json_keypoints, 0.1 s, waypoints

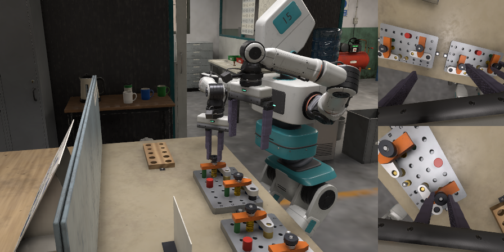R 465 94 959, 0 0 -100, 62 -79 0, 33. L 498 360 1126, 0 0 -100, 17 -99 0, 128. Base. Camera 1070 1177 1476, -40 -87 -30, -91 42 0
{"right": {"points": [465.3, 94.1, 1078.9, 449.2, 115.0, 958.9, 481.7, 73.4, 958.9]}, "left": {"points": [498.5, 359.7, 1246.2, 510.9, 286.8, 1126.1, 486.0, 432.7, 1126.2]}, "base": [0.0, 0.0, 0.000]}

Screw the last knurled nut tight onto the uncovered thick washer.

{"right": {"points": [465.6, 93.8, 1077.6, 462.3, 103.3, 957.6, 469.5, 84.6, 957.6]}, "left": {"points": [498.6, 359.7, 1246.1, 511.0, 286.9, 1126.1, 486.1, 432.7, 1126.1]}}
